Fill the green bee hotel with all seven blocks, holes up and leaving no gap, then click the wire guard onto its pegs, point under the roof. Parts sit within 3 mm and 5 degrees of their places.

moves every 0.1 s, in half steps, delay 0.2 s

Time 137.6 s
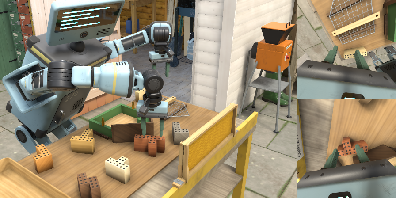C525 R501664521500600500401500515053e425601513 L513651639500600500404500471053e506614713

hold
R500510502
R498522502
R498538500
R500548500500498500488
R500542500
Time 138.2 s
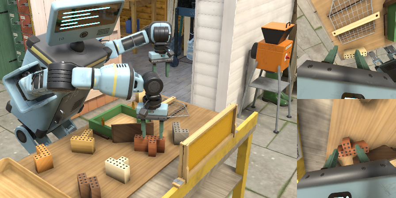C525 R501669521500600500401500515053e425603513 L513651639500600500404500471053e506614713

R500528500
R500514500
hold
hold
R500500500500500500476
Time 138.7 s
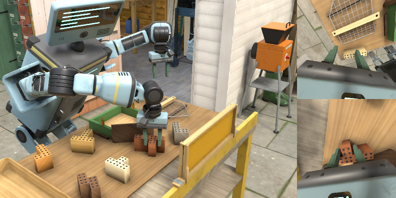C525 R501675521500600500401500514041e426606512 L513651639500600500404500471053e506614713

hold
hold
hold
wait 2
R500482500
R500462500
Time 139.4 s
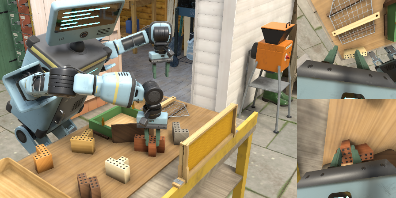C525 R501675521500600500401500514028e426606512 L513651638500600500404500471053e506614713

R500432500
R498412506500498500500
R490410521500492500500
R479426540500484500500e484476501
R469454562500474500500e479486492
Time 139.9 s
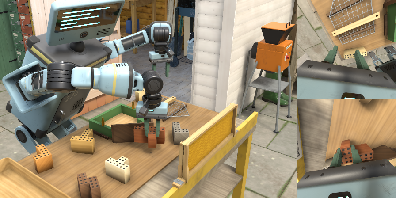C525 R501660522500600500401500513028e423599514 L513651638500600500404500471053e506614713

R462480575500466500500e480486494
R457494583500462502500
R457498585502464502500
R457500585502464500500e496498498
R457500585500462500500e502506496
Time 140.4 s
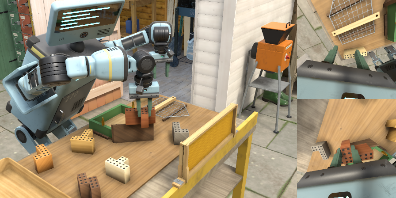C525 R491651540500600499401500484028e419595513 L513651639500600500404500471053e506614713

R457500583500464500500
R457500585500464502500
R457500585502462502500
R457500585502462500500e519502516
R457500583500464500500e527510516
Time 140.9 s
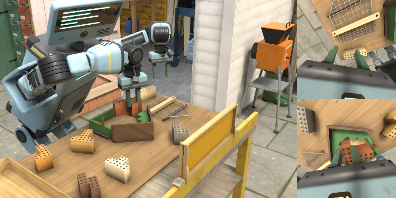C525 R480652564500600500412500452028e421594515 L513651638500600500404500471053e506614713

R459502581500466502500
R464514573500468502500
R469528560500474500500
R479534540502482500500
R488528525502490500500
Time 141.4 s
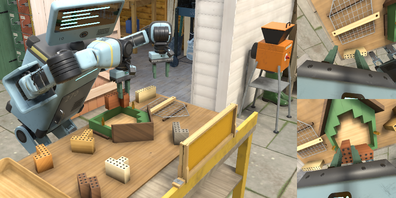C525 R470653583500600500431500428028e427595520 L513651639500600500404500471053e506614713

R495516512
R500506504500498500500
hold
hold
R500498498
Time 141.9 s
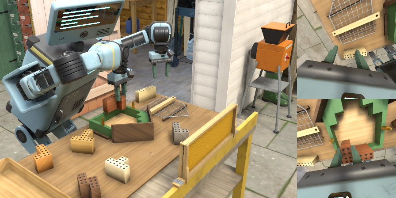C525 R467659590500600500438500422028e431597522 L513651639500600500404500471053e506614713

hold
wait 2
R498510500
R496520500502500500500
R498524498
R500522500
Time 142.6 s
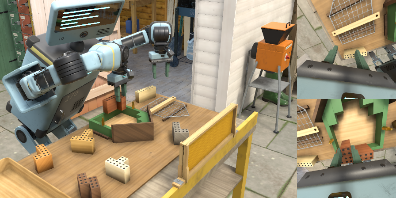C525 R467661590500600500438500422028e431598521 L513651639500600500404500471053e506614713

R500530502
R498538504
R498538504
R498534502
R500522500
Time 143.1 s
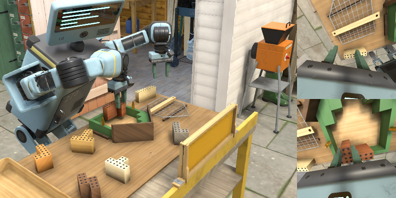C525 R466669590500600501438501422028e432601521 L513651639500600500404500471053e506614713

R500512500500500500510
R500504500500500500508
hold
hold
hold
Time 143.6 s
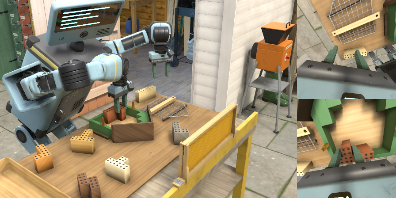C525 R466673590500600501438501422036e434604521 L513651638500600500404500471053e506614713

hold
R500484500
R500468500
R500454500e488474503
R504450498500500500540e488472505
R517466489500496500540
R532486476500490502540
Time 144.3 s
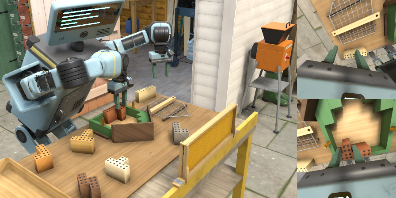C525 R466667590500600501438501422036e432601521 L513651638500600500404500471053e506614713

R555498462500482502540
R572500452500476500540
R581500444500474498532
R585500443500472498500
R585500443500472500500
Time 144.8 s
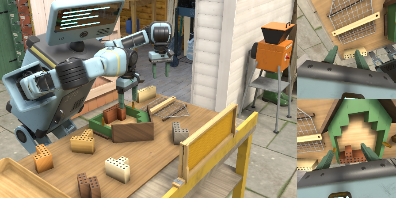C525 R478662583499600501448500415093e432603520 L513651638500600500404500471053e506614713

R585500443498472500500
R585500443498472498500e524514522
R587500443498472498500e526512528
R587500443500472498500
R585500445500472498500
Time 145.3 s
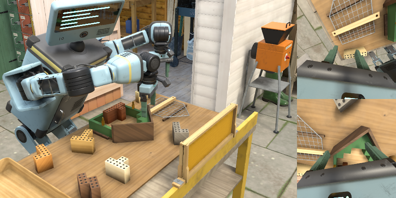C525 R500662567499600501472500404110e437609522 L513651638500600500404500471053e506614713

R576500450498474498500
R570500455498478498500
R555506464498482498500
R538512477498488498500
R521510488
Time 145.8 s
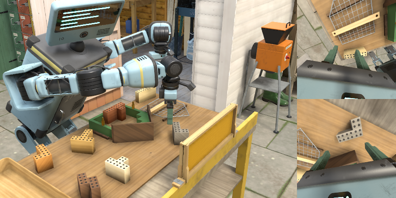C525 R521663552499600501495501400110e447615534 L513651638500600500404500471053e506614713

R508504497500498500500
hold
hold
hold
R500510500
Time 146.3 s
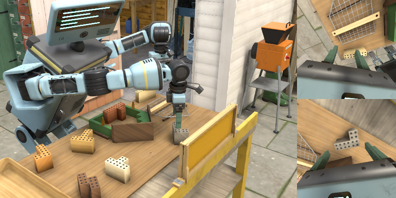C525 R526664549499600500501500400110e450617541 L513651638500600500404500471053e506614713

R498522500
R498538500
R500548500500498500491
R500542500
R500528498
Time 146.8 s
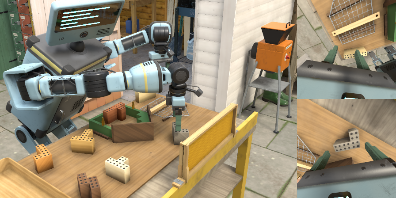C525 R526669548500600500501500400110e450619539 L513651639500600500404500471053e506614713

R498514500
hold
hold
R502500500500500500476
hold
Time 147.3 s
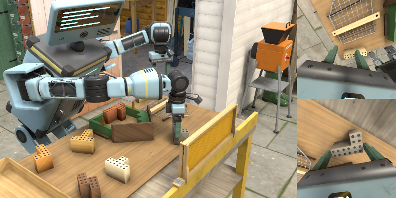C525 R526676548500600500502500400101e450622537 L513651638500600500404500471053e506614713

R500500500
hold
hold
hold
hold
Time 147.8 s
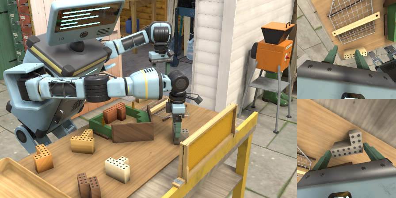C525 R526676548499600500502500400100e450622537 L513651638500600500404500471053e506614713

hold
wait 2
R500484500
R498464502
R490434505500504500500
R477416512500508500500
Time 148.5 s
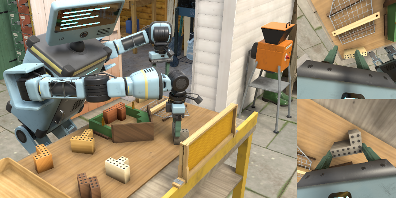C525 R526673548500600500502500400088e450621538 L513651638500600500404500471053e506614713

R458414521500514500500
R439428533500520500500
R423452540500526500500
R410474545500530500500e450462446
R406490549500532502500e452470452
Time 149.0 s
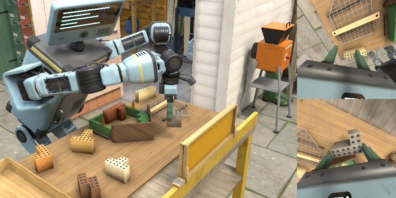C525 R516654554500600500490500401088e441608529 L513651638500600500404500471053e506614713

R404498550500532502500e459474463
R404500550502532502500e461478467
R404504549502532500500e462476473
R408502549500532500500e466476479
R410502547500532502500e473478488
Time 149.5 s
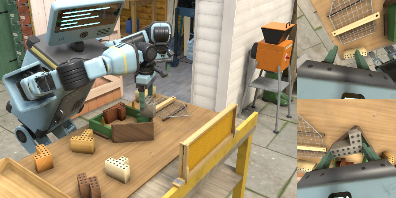C525 R493651566500600500464500407088e432602520 L513651639500600500404500471053e506614713

R422506542502528502500e479482492
R437510535502522502500
R458518523500514500500
R475522514500508500500
R487516507
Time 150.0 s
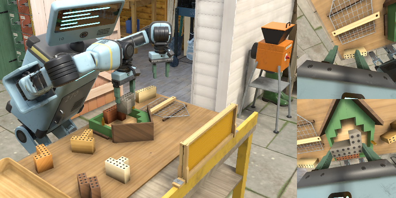C525 R471653578500600500441500419088e424597516 L513651639500600500404500471053e506614713

hold
hold
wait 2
R500504500
R500510500
R500516500502500500500
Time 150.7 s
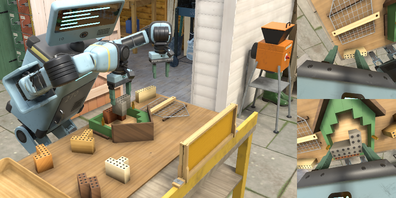C525 R468656580500600500438500421088e424597516 L513651638500600500404500471053e506614713

R500522500
R500538500
R500554500
R500558500
R498552502
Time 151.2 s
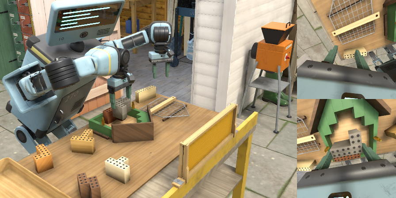C525 R468663580500600501438501421088e426602515 L513651638500600500404500471053e506614713

R498534500
R500516500500500500510
R500506500500500500508
R500502500
hold
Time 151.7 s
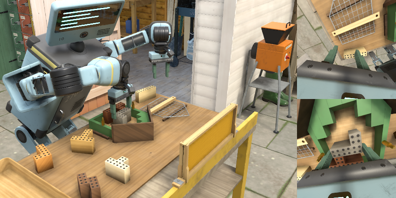C525 R468673580500600501438501421094e428605514 L513651638500600500404500471053e506614713

hold
hold
R500482500
R498462498
R493452489e480472498
R484452477500502500487
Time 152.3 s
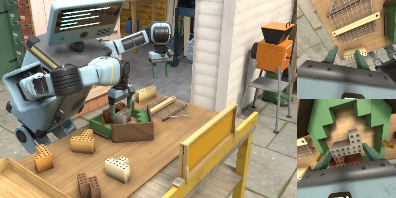C525 R468670580500600501438501421096e427604514 L513651638500600500404500471053e506614713

R466470453500504500500
R449490430500506500500
R439500415500508500500
R433500410498510502500
R431500412498510502500e392522445
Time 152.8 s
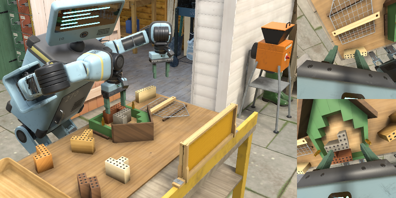C525 R459662568500600501435501424083e410603503 L513651639500600500404500471053e506614713

R431500412500508500500e385528455
R431500412500508500500e383544459
R429500412500508502500e388562467
R429500412498508502500e387560479
R429502414498510500500e380552492
